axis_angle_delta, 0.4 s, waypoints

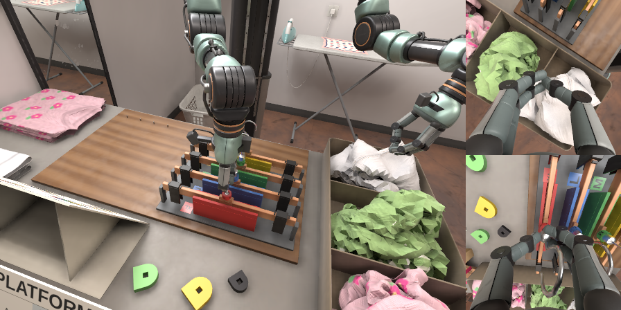R 574 -248 985, 0 0 -100, -94 33 0, 4, tips 0 -12 144, 12 9 146, -12 11 146. L 588 181 1046, 1 -42 -91, -100 0 -1, 0, tips 0 6 144, 12 -3 146, -12 -3 146. Base. Camera 952 -345 1397, -73 21 -64, 23 97 6

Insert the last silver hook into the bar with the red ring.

right position: -0.1 0.1 -0.4; rotation: 0.27 -0.92 -0.29 0.1; gripper: 0.0; thumb: 0.0 1.1 -0.5; index: 0.0 -0.5 -0.2; middle: 0.0 -1.4 -0.6
left position: -0.1 0.0 0.0; thumb: 0.0 0.0 0.0; index: 0.0 0.1 0.0; middle: 0.0 0.1 0.0
base: 0.0 0.0 0.0
